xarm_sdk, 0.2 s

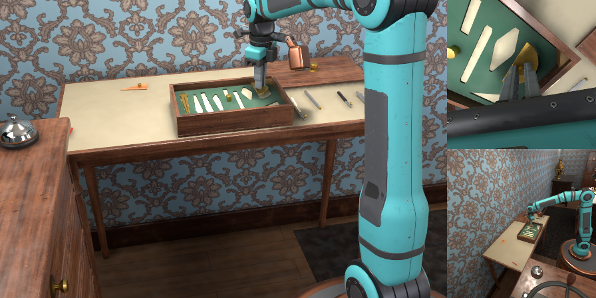R 703 -105 70, 0 0 -100, 49 -87 0, 11. Camera -411 651 688, 74 -42 -53, -50 -87 -2
arm.set_servo_cartesian([703.0, -105.0, 70.4, -179.9, -0.1, 29.5])
arm.set_gripper_position(85)

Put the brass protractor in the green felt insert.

arm.set_servo_cartesian([699.2, -111.1, 68.2, -179.8, -0.1, 25.9])
arm.set_gripper_position(63)
